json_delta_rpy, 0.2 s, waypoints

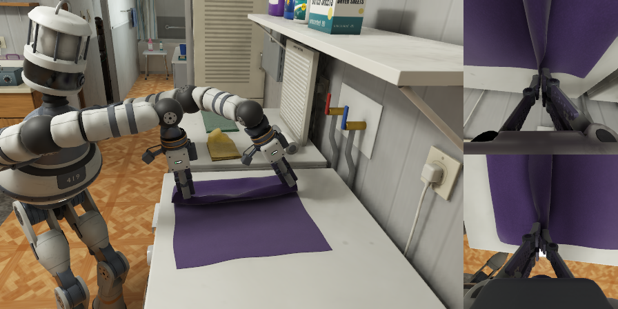R 486 113 898, 4 16 -99, 76 -64 -7, 3. L 670 339 906, 40 35 -85, -75 66 -8, 2. Camera 1033 -398 1375, -55 71 -44, 78 62 3

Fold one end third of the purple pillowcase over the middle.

{"right": {"position": {"x": 15.7, "y": -13.6, "z": -19.2}, "rotation": {"roll": -0.1, "pitch": -0.3, "yaw": -0.1}, "grip": 0.00}, "left": {"position": {"x": 15.2, "y": -12.6, "z": -20.8}, "rotation": {"roll": 0.5, "pitch": -0.9, "yaw": -0.3}, "grip": 0.03}}
